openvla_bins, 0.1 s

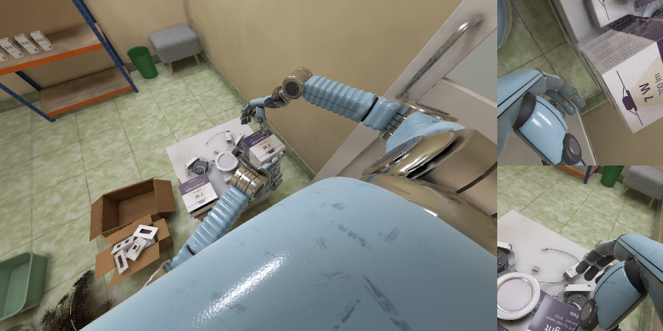R 20 -158 672, -6 82 57, -59 -49 64, 108, tips 16 23 126, 24 155 127, 7 155 127, -12 155 123, -28 156 103. L 112 -8 623, 70 -62 34, 3 -46 -89, 108, tips 16 -23 126, 25 -156 127, 6 -155 127, -11 -156 122, -28 -156 103. Camera 1301, 0 -48 -88

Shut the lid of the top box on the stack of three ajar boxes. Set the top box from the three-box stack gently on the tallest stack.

127 127 125 128 128 128 255 128 128 128 128 128 128 128 128 128 128 128 128 128 128 128 127 130 127 128 128 128 255 128 128 128 128 128 128 128 128 128 128 128 128 128 128 128
